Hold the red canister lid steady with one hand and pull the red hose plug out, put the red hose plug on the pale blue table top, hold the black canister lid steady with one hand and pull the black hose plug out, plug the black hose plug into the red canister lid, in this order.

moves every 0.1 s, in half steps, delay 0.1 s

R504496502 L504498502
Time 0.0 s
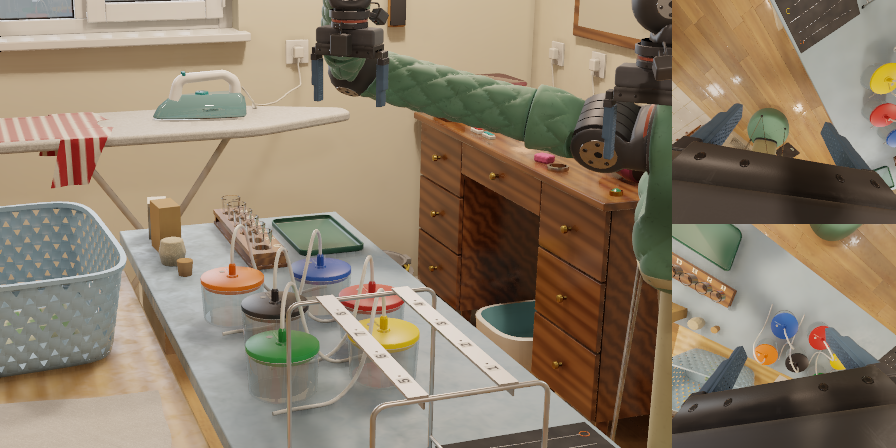C517 R502593739500600500589500455110e509594852 L605593629500600500411500545110e720591628

L496502506498500502500e490494504
L486510516494502506495e494480506
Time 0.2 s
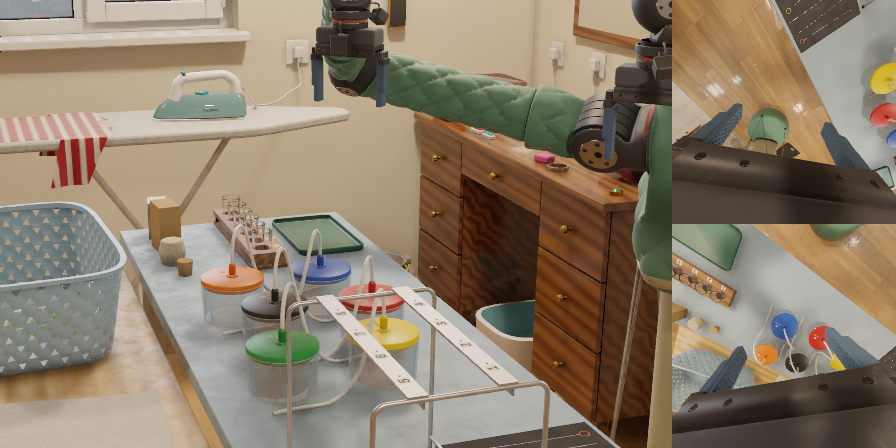C517 R502593739500600500589500455110e509594852 L605593629500600500411500545110e720591628

L469518529488504510500e500462510
L451530545484508514497e496440518
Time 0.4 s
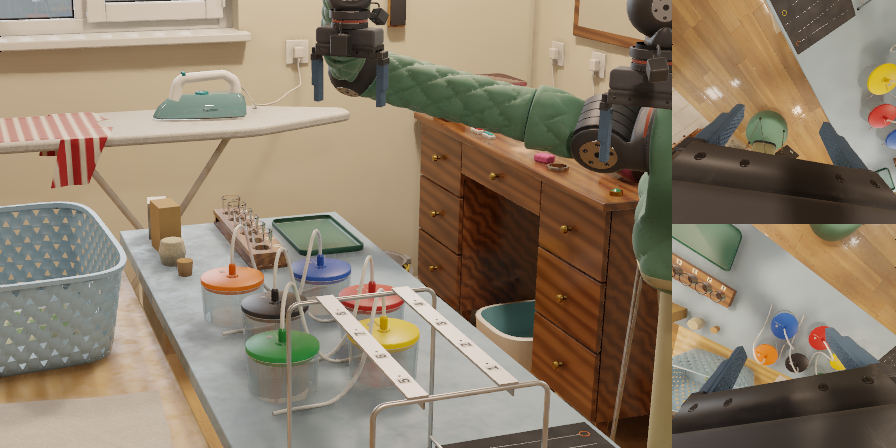C517 R502593739500600500589500455110e509594852 L603595631498600497411500546105e721589628

R504500496500504502500 L437540554480510517500e484450518
R506508490500508504491 L431546558478508519496e468486511
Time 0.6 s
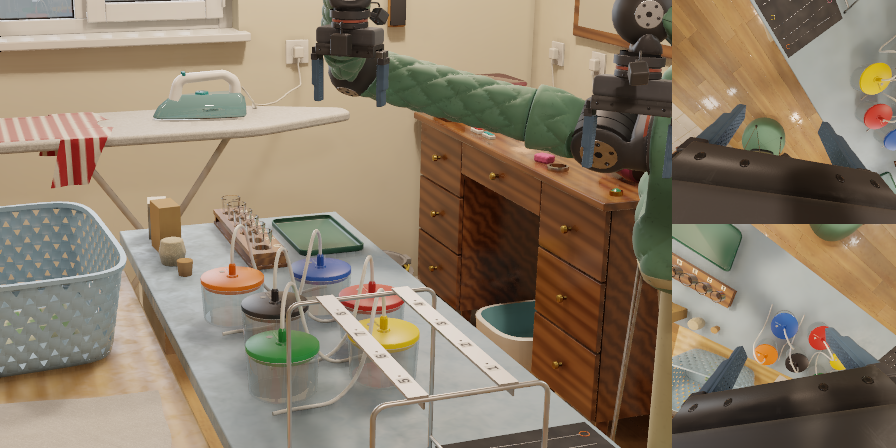C517 R502593739500600500589500455110e509594852 L596599636493599490413498548102e721582630

R509516476498516506500 L429548558477508521500e454510507
R511526464498524508484 L429548556477510521496e448520507
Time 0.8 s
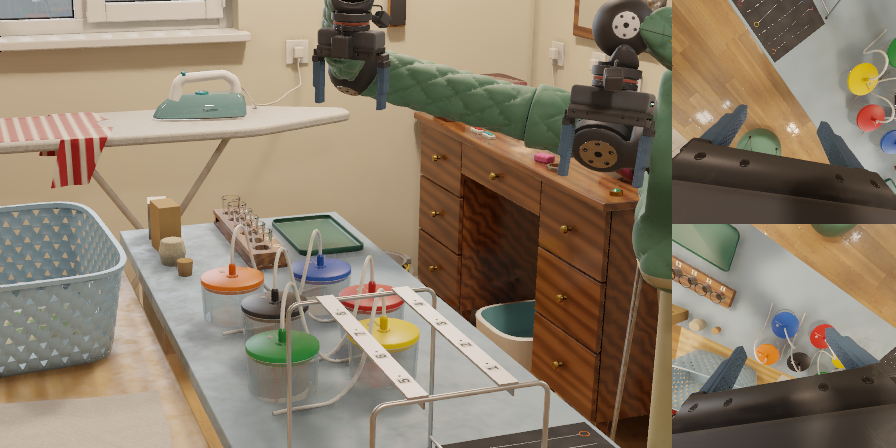C517 R503594737498600500587501451102e509593851 L588604642486597482414497551098e719579631

R515532458498530510500 L426546560475510521500e444520509
R517534456498532512493 L428544562475510521497e438518512
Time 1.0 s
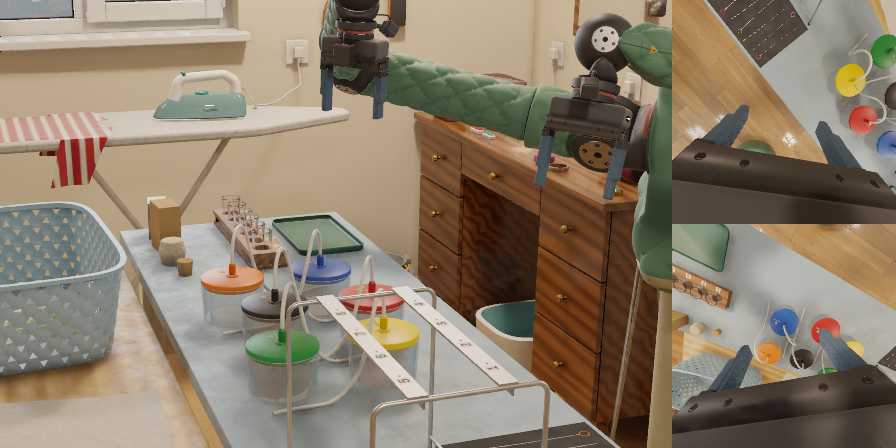C517 R504598733495600500582504443094e509592850 L580609647478594474416495554094e715580632

R517536454496534512500 L426546566475510521500e436516514
R515536454496534512494 L428544562477510521496e434518516
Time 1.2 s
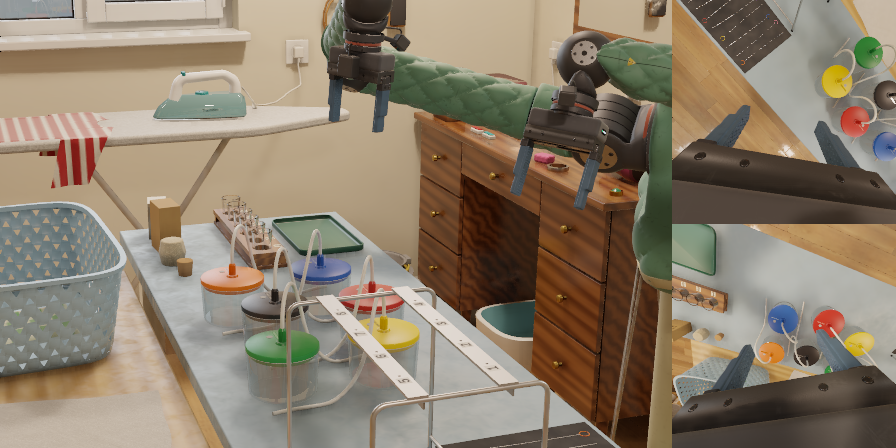C517 R505602728491600500574507433087e509591847 L572614654470590467419494558091e709581633

R515538454496534512500 L428544564475510521500e429518520
R515538454496532510492 L428544562476510519496e427522522
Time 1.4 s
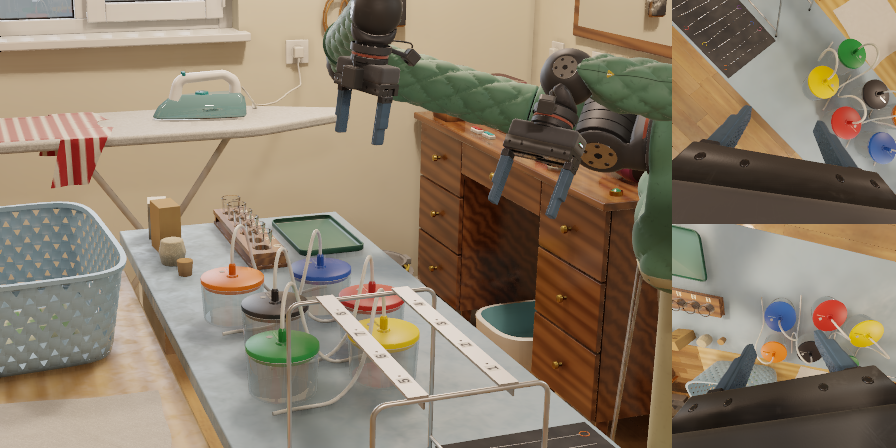C517 R506607723486599500564509424081e509589845 L564620660462584460421494561087e703582635

R515534454496534510500 L428544560478510519500e425524524
R515534454498534512494 L430542562477510521497e423526528
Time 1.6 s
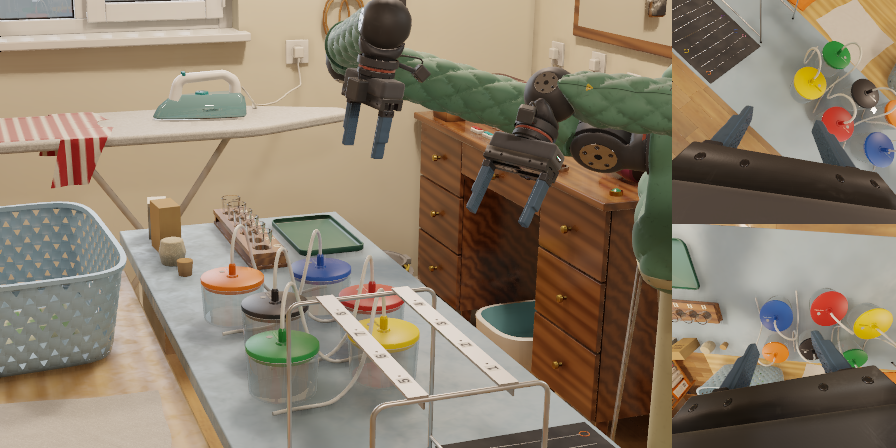C517 R508611718483599500554510417073e508586841 L556625667456577455424494565083e696583637

R517536454498534512500 L430542564475510521500e421526532
R517536456496532512493 L430542562476510519496e419528536
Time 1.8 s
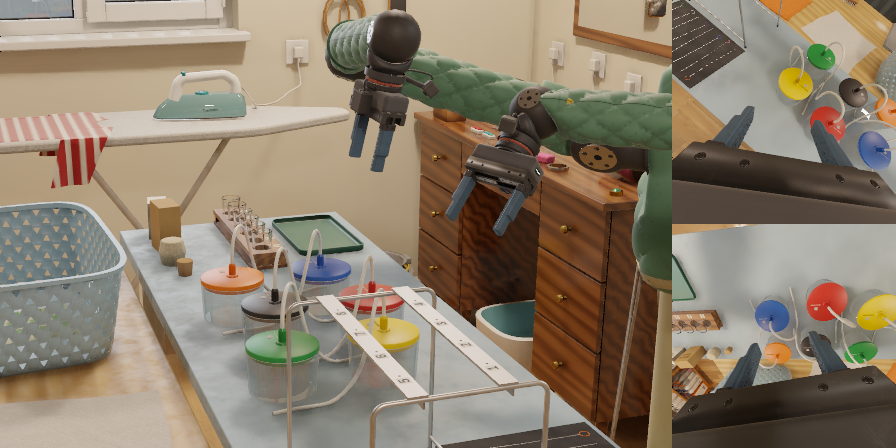C517 R509615713479598502543512410067e508583837 L548630673449570450427494568080e689585640

R517536456496534512500 L428542566475510521500e415532540
R515536456496534512493 L428540564475510521496e417536542
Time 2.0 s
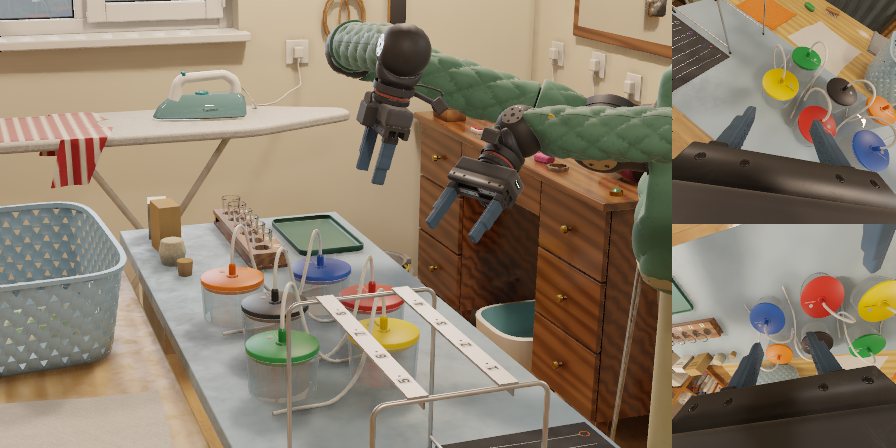C517 R511619708475597504531512406060e508581832 L540634679442561446429496571076e681587643

R517536454498534512500 L426544560475510521500e415542546
R517536454498534512493 L425546550476510519500e419544548
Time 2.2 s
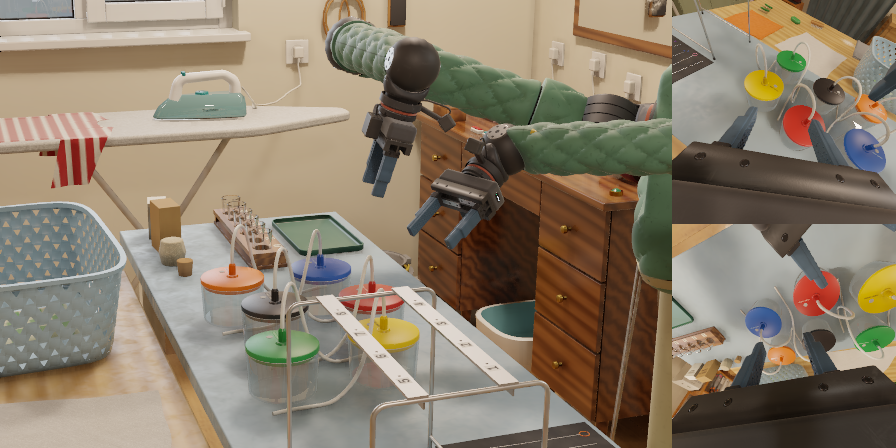C517 R512624703471596506517512402053e508578826 L532639686436551443432497574072e673589647

R517536454496534512500 L431548532482508516500e431546542
R517536454496534512493 L436550514488506512500e441550537
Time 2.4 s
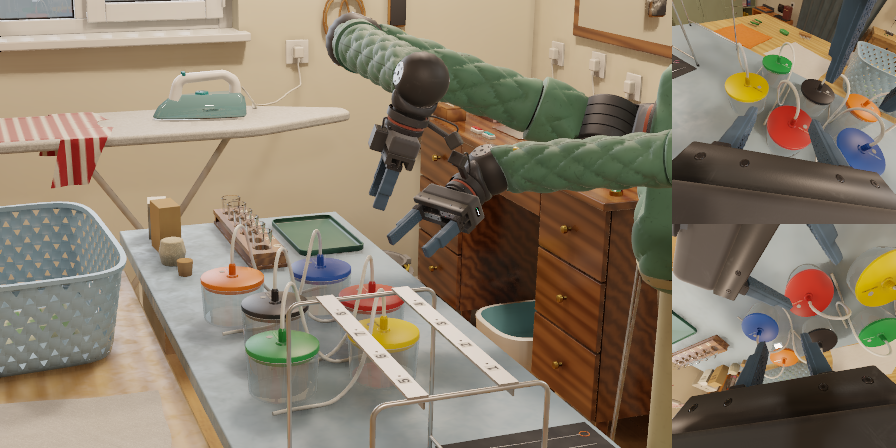C517 R513628698468594509505511401046e509575819 L524644691431543441435499576072e665593652

R517538454496534512500 L450540495
R515540454496534512493 L466528487
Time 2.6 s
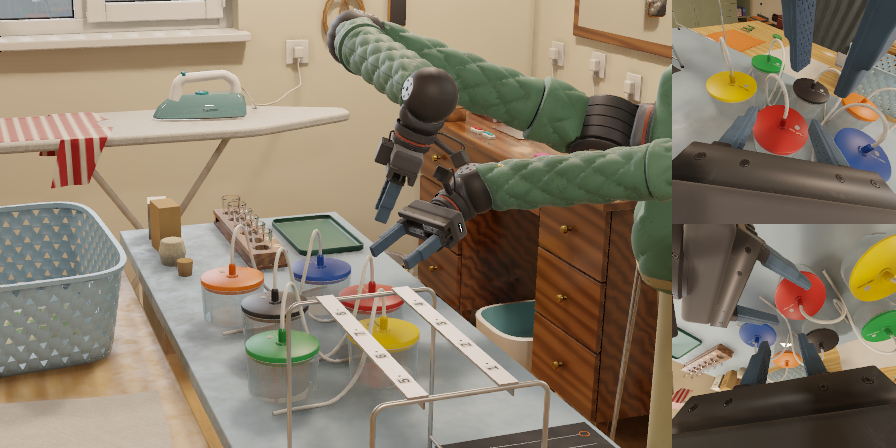C517 R515632694466593512491510401039e510572812 L517650691429538441436500577072e659597655

R513542460498534512500 L484514488
R509542470498532512500 L496502494
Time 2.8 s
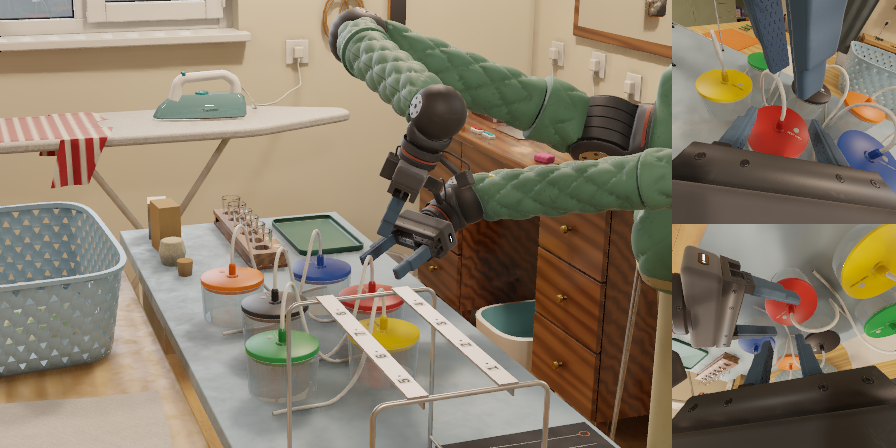C517 R516637689463592516478508403032e511571804 L513653690429538441436500577072e657600657

R505540480496530510500e505502442
R500536490496530510500
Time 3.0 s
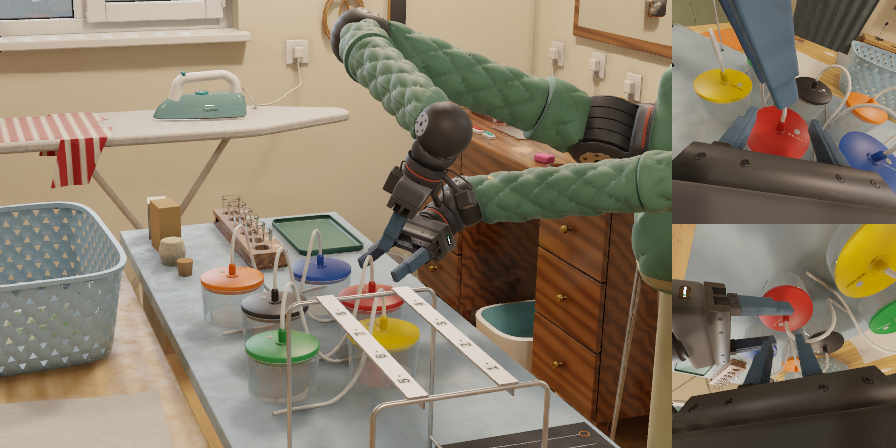C517 R517642686462590520466506406032e511570798 L513653689429538441436500577072e657601657

R496530498498526510500
R494530504498524508497 L502496502
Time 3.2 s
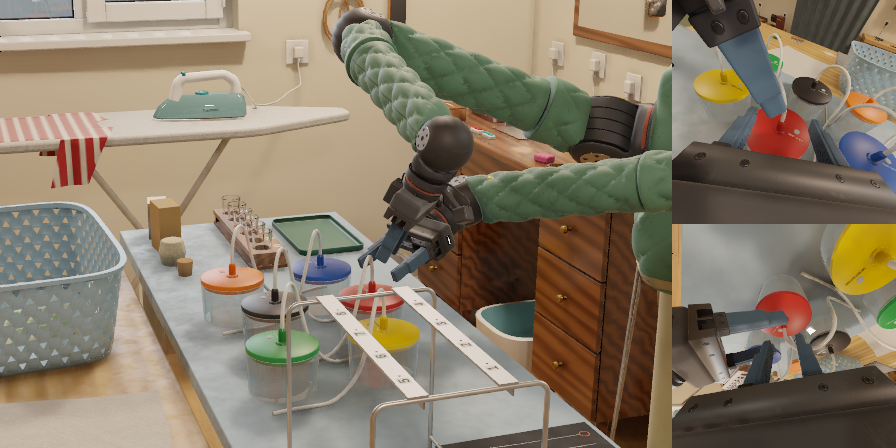C517 R516646685461589523456504410032e512570794 L513653689429538441436500577072e657601657

R494524504498522508497
R494518506498516506497
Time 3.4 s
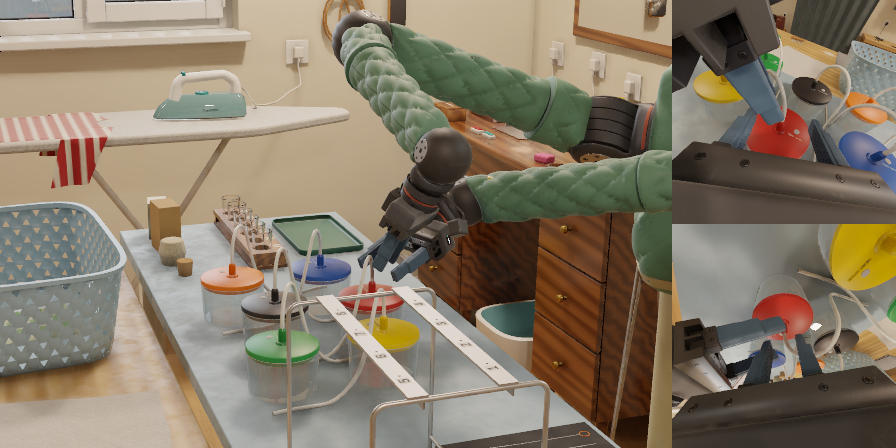C517 R515650685460588526448502414031e512571792 L513653689429538441436500577072e657601657

R498510506500510504500
hold
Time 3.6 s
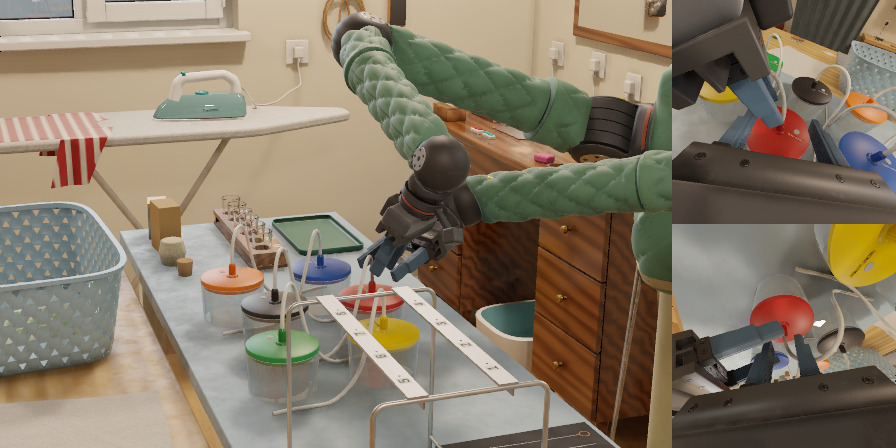C517 R514652685460588527444500417029e512571791 L513653689429538441436500577072e657601657

hold
hold
R502496500 L504498500
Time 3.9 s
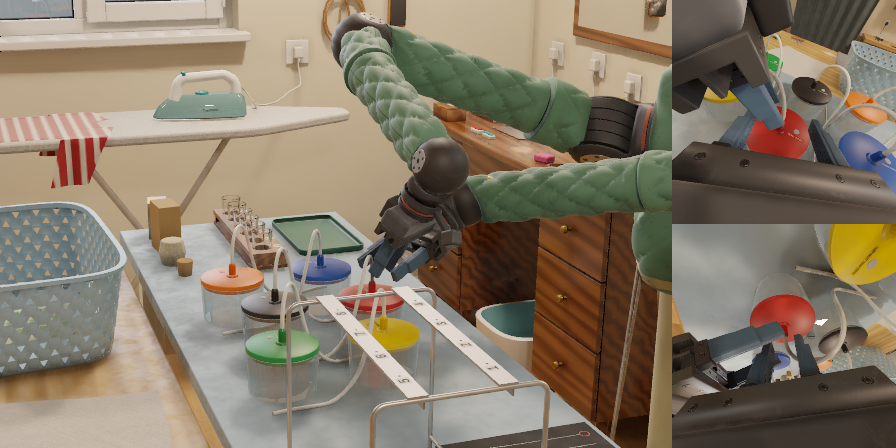C517 R514652686460587528443500418029e512572790 L513653689429538441436500577072e657601657

hold
hold
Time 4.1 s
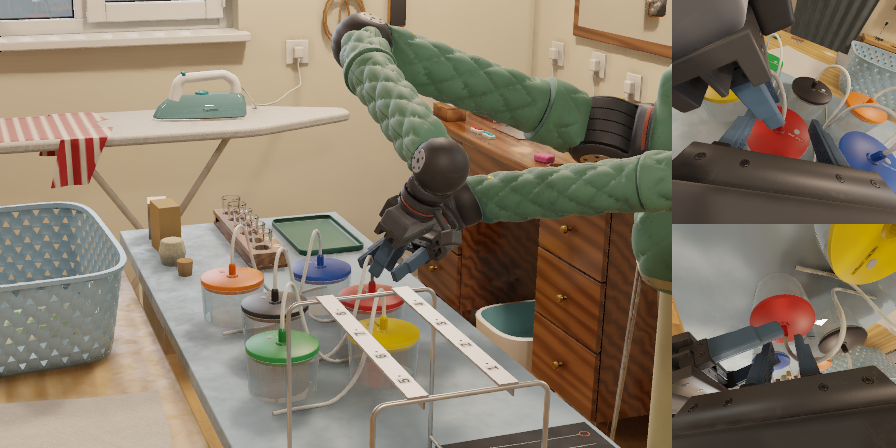C517 R514652686460587528443500418029e512572790 L513653689429538441436500577072e657601657

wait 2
R504494502
R506492502 L504492502
L506492502
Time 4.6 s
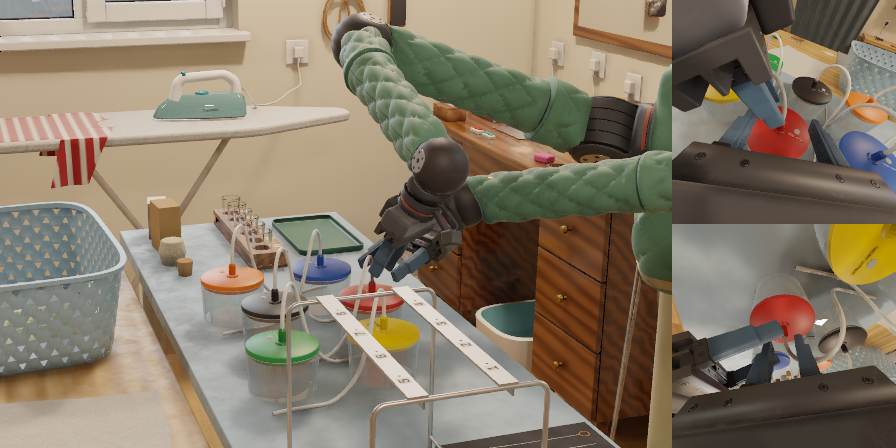C517 R514652686460587528443500418029e512571790 L513653689429538441436500577072e657601657

hold
hold
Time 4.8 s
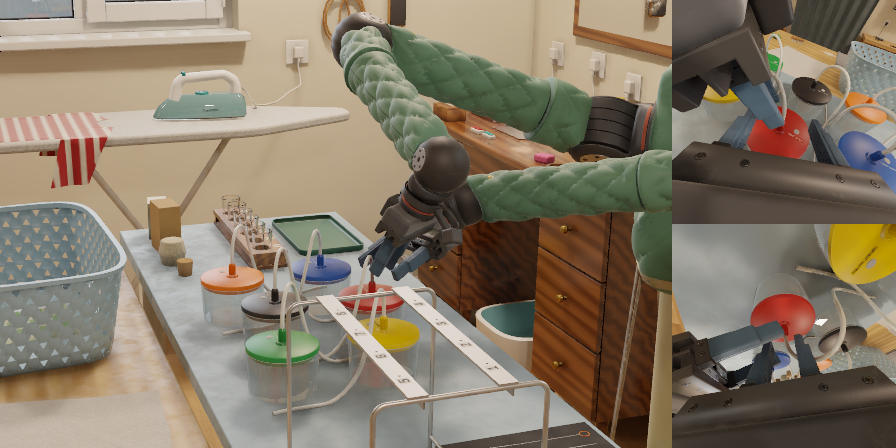C517 R515652686460587528443500418029e512571791 L513653689429538441436500577072e657601657

R498506504 L502508500e490514506
R494516508498500500497 L502522500498500500500e490518506
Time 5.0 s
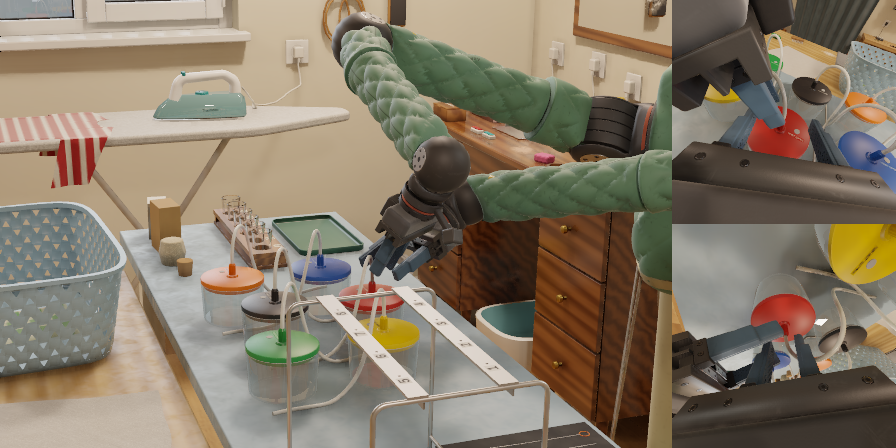C517 R515652686460587528443500418029e512571791 L514653689429538441436500577072e657601657

R490524510e488534500 L502530502e490526504
R490526510e484548500 L504530502e490530502
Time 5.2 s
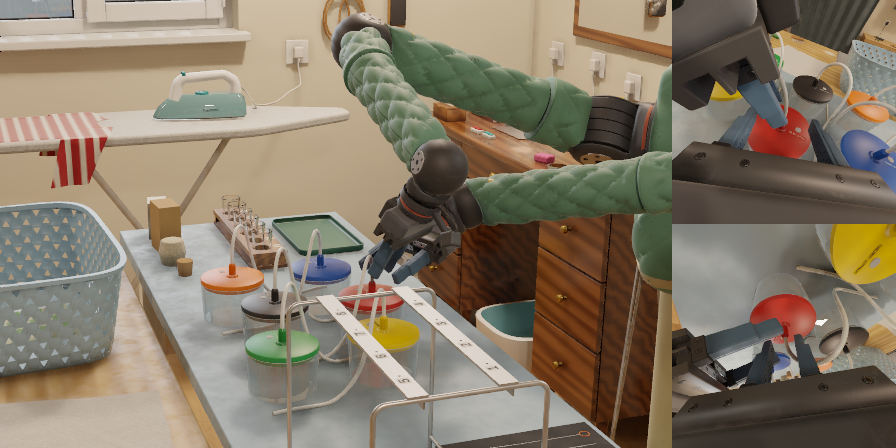C517 R514654686460587528443500418029e511572791 L514655689429538441436500577072e656601657

R492524508e486542496 L504524500e492528502
R494518508 L502518500500500502500e492522504
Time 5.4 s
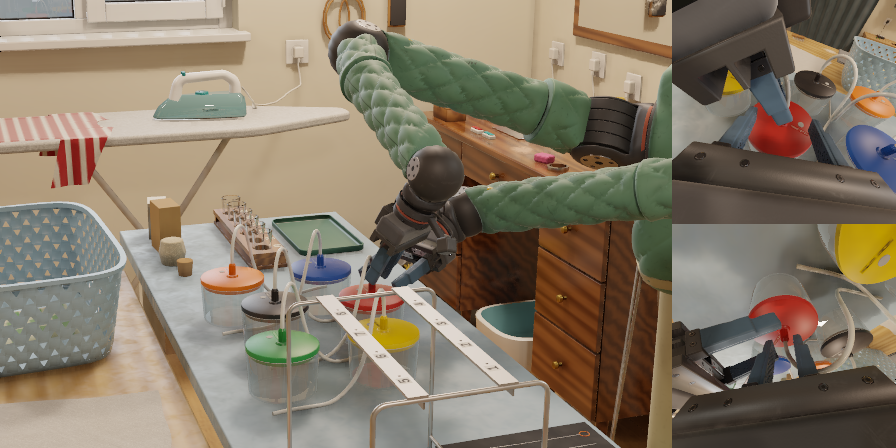C517 R512657687460588527443500418026e510576792 L514659689429538441436500577072e656603657

R500508504 L504514502
L504518502
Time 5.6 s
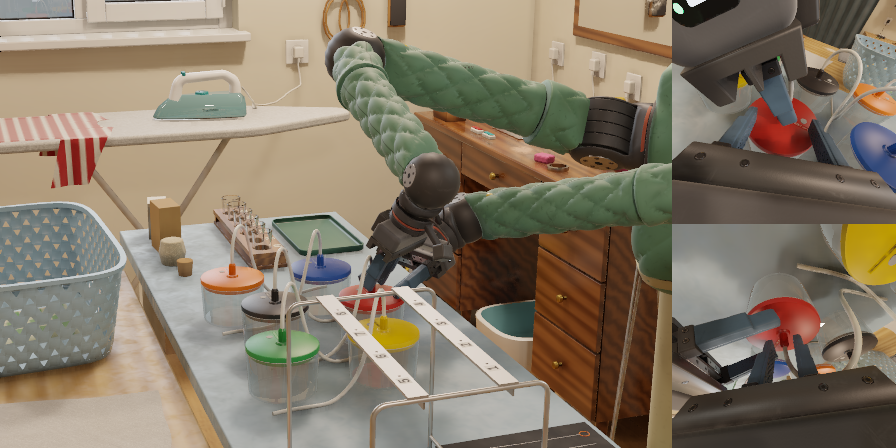C517 R511659688460588527443500418026e509579793 L513661689428537441436500577072e656605657

R502496500500500500497
R500498500500500500497
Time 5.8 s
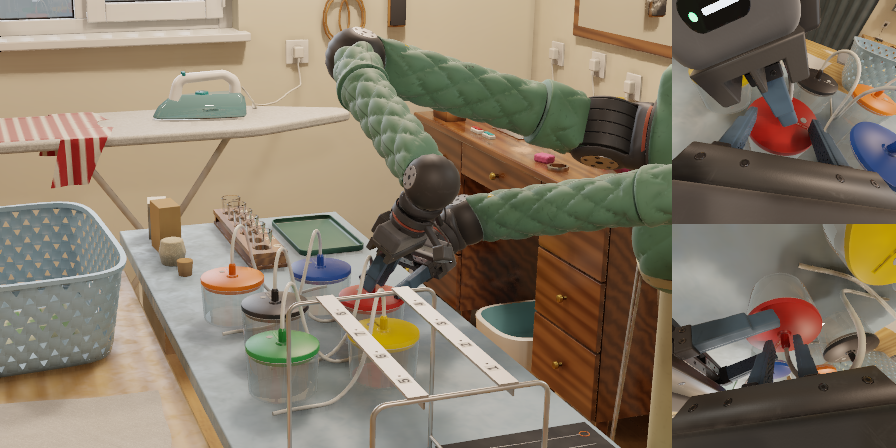C517 R511659688460588527443500418026e509579793 L514661689428536441436500577072e656605657

hold
R500498500500500500477
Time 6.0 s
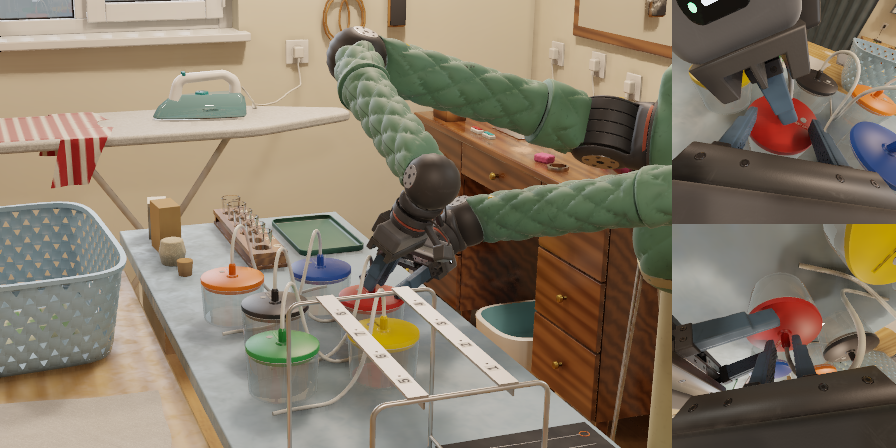C517 R511659688460588527443500418023e509579793 L514661689428535440436500577072e655605657

hold
hold
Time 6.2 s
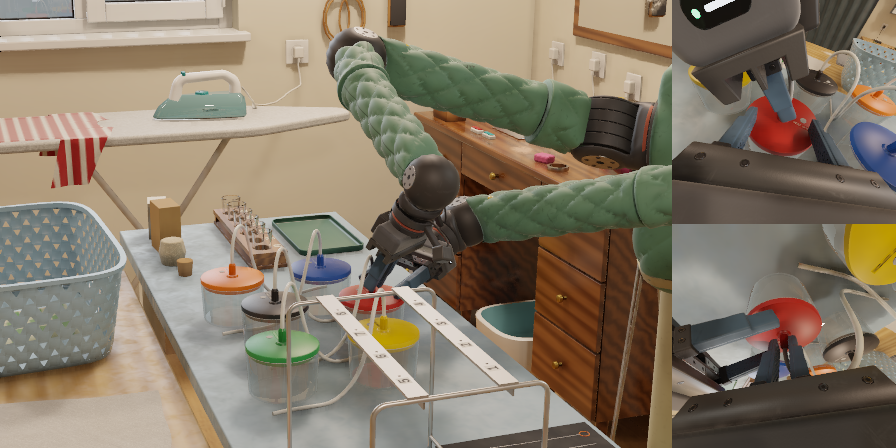C517 R511660688460588527443500418011e509579793 L514661689428535440436500577072e655605657

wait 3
R502490502
R502482502
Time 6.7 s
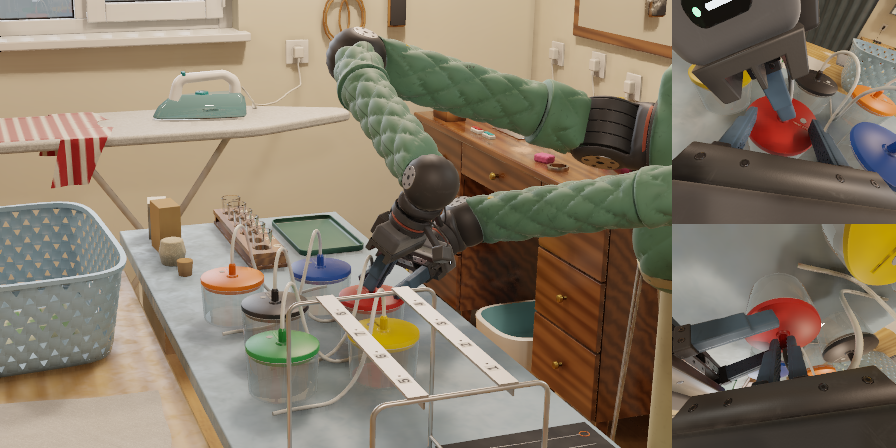C517 R511660688460588527443500418010e509579793 L514661689428534440436500577072e655606657

R504474502
R504466502 L504518500
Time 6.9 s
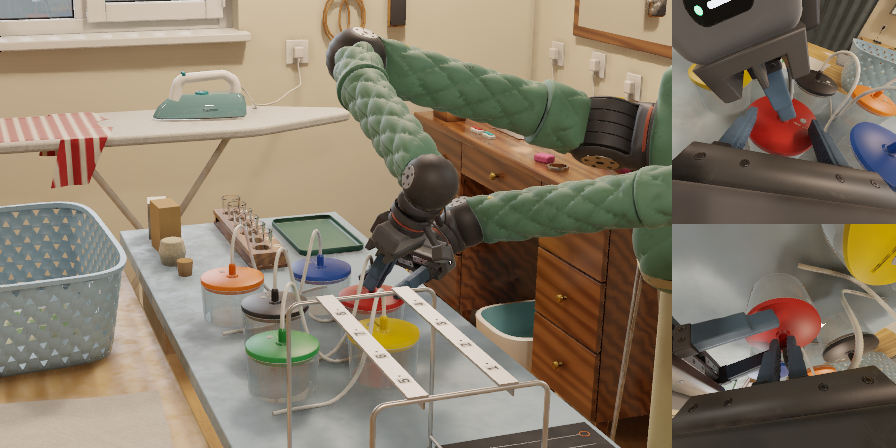C517 R511660688461588527443500418010e508579793 L514661689428534440436500577072e655605657

R504464500
R502476500
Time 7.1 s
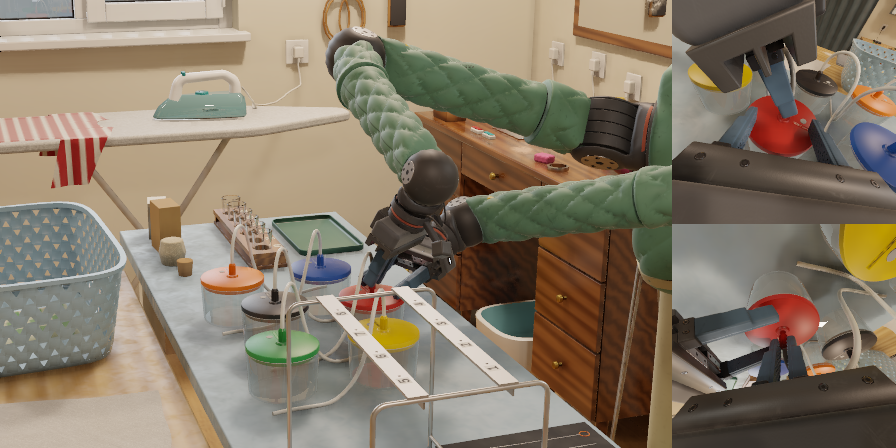C517 R511657688460588527443499418010e509578794 L513661689428534440436500577072e655605657

R500490500
hold
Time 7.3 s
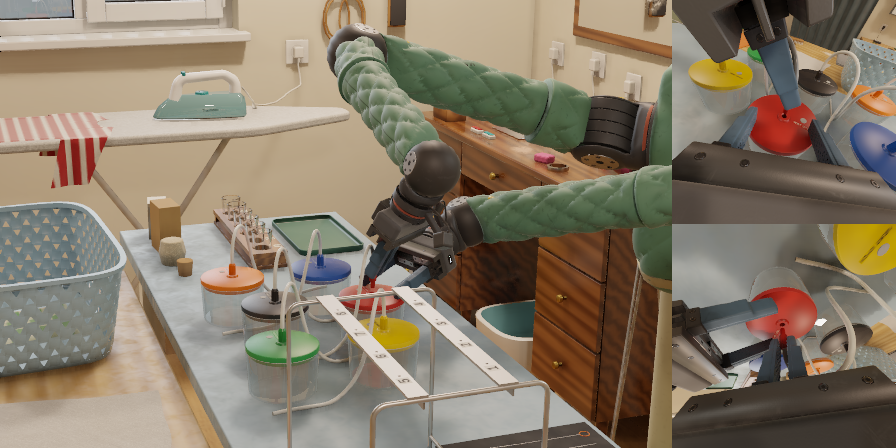C517 R511654688460588527443499418010e509578794 L514661689428534440436500577072e655606657

R502498500
L502518500
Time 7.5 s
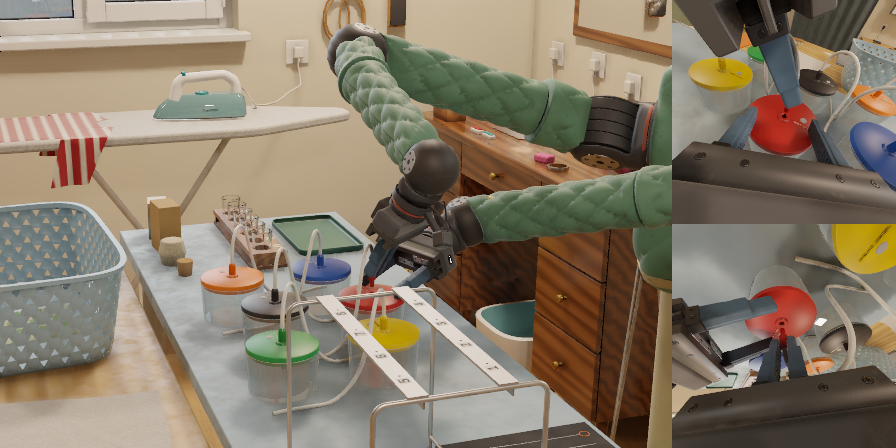C517 R511654688460588527443500418010e509578794 L514661689428534440436500577072e655606657

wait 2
R504482504498500496500 L502506500
R504464506494502492500 L504490502
